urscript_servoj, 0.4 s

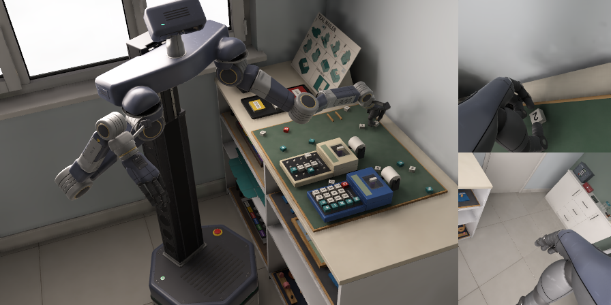R joints 104 69 -36 129 94 -109 15, 276 -364 320, 1 0 -100, 100 1 1, 96, tips 15 -12 123, 21 106 124, 4 106 125, -13 107 122, -28 104 102. L joints 28 64 79 44 -78 -44 24, 419 721 20, 0 0 -100, -3 -100 0, 13, tips 17 -27 106, 18 -67 108, 7 -43 74, -10 -40 66, -22 -39 60. Torso joints 591. Base. Camera 1314 -1035 1406, -56 55 -62, 73 68 -7
servoj([1.8160, 1.1980, -0.6354, 2.2598, 1.6453, -1.8949, 0.2566]) # right
rq_move(0) # right
set_thumb([0.015, -0.012, 0.123]) # right
set_index([0.021, 0.106, 0.124]) # right
set_middle([0.004, 0.106, 0.125]) # right
set_ring([-0.013, 0.107, 0.122]) # right
set_little([-0.028, 0.104, 0.102]) # right
servoj([0.4963, 1.1187, 1.3722, 0.7615, -1.3657, -0.7654, 0.4129]) # left
rq_move(220) # left
set_thumb([0.017, -0.027, 0.106]) # left
set_index([0.018, -0.067, 0.108]) # left
set_middle([0.007, -0.043, 0.074]) # left
set_ring([-0.010, -0.040, 0.066]) # left
set_little([-0.022, -0.039, 0.060]) # left
set_torso([0.591])
set_base([0.000, 0.000, 0.0000])

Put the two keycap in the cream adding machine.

servoj([0.5021, 1.1126, 1.3690, 0.7508, -1.3674, -0.7598, 0.4223]) # left
rq_move(239) # left
set_thumb([0.018, -0.031, 0.106]) # left
set_index([0.019, -0.059, 0.108]) # left
set_little([-0.021, -0.039, 0.060]) # left
set_base([0.000, 0.000, -0.0001])
